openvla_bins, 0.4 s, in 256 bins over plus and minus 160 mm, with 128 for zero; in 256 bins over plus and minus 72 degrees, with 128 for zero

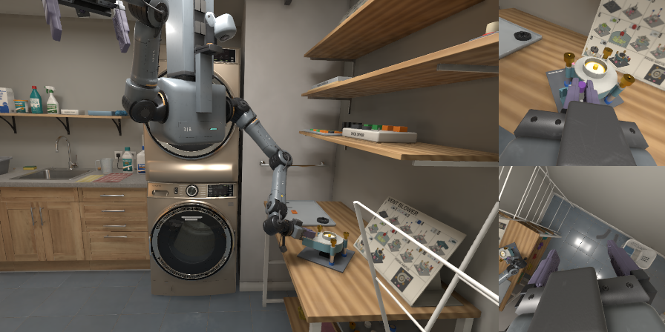R -276 -228 452, 27 95 -13, -72 11 -68, 94. L 276 303 1149, 85 28 45, 41 18 -89, 14. Base. Camera 1515, 3 -98 -19

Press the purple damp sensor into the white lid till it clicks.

128 128 128 128 128 128 255 128 136 129 128 128 128 1 128 128 128
